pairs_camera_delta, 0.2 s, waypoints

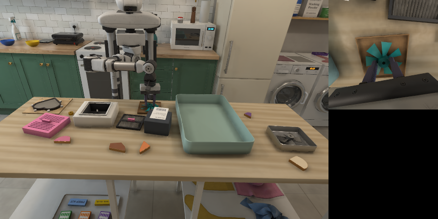R -84 -34 1129, -4 87 50, -99 5 -16, 35. Base. Camera 567, 3 -87 -50

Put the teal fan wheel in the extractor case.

grip=-35
